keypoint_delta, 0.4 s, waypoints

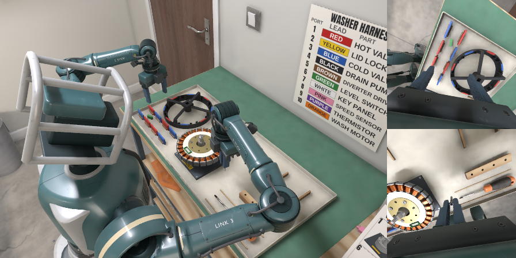R 48 744 650, -2 100 0, 38 0 -93, 9. L -208 723 1023, 0 100 -1, 68 1 74, 80. Base. Camera 878, -5 67 74, 100 7 0

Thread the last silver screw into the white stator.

R449488563491501479507501519 L500501500499500500499500500 B500500500
